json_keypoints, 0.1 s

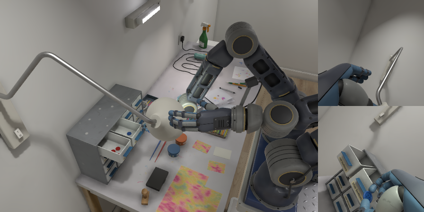R 726 74 286, 30 18 -94, 85 39 35, 9, tips 15 23 91, 15 53 92, 5 38 55, -9 36 48. L 499 266 667, 89 -38 -26, -42 -90 -12, 81, tips 13 10 103, 18 -89 104, 3 -89 105, -11 -90 102. Camera 348 726 1106, 33 -67 -67, -90 -43 -2
{"right": {"points": [690.7, 52.4, 398.5, 713.9, 68.3, 281.0, 738.9, 80.0, 291.2], "thumb": [14.7, 23.3, 90.9], "index": [14.9, 53.0, 91.6], "middle": [5.4, 37.7, 54.5], "ring": [-8.8, 35.5, 48.0]}, "left": {"points": [392.7, 311.6, 698.7, 478.1, 220.8, 661.5, 520.3, 311.4, 673.2], "thumb": [12.6, 10.3, 103.3], "index": [17.8, -89.0, 104.3], "middle": [3.4, -89.5, 105.3], "ring": [-10.6, -90.1, 102.1]}}

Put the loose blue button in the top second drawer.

{"right": {"points": [737.1, 64.7, 421.9, 762.4, 82.7, 305.5, 779.3, 91.1, 312.2], "thumb": [15.0, 27.4, 89.5], "index": [15.7, 48.6, 89.3], "middle": [5.4, 37.8, 54.5], "ring": [-8.7, 34.8, 48.7]}, "left": {"points": [392.7, 311.7, 698.6, 478.1, 220.9, 661.4, 520.3, 311.4, 673.2]}}
